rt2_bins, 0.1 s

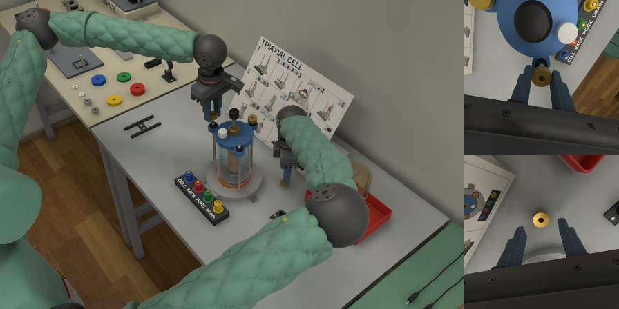R 866 0 57, -1 0 -100, -68 -73 1, 48. L 732 181 250, 0 0 -100, -100 -8 0, 27. Base. Camera 82 -666 1151, 46 54 -71, 76 -65 -1

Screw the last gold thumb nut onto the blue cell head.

0 128 128 126 128 128 128 144 128 128 126 128 128 129 215 128 128 128
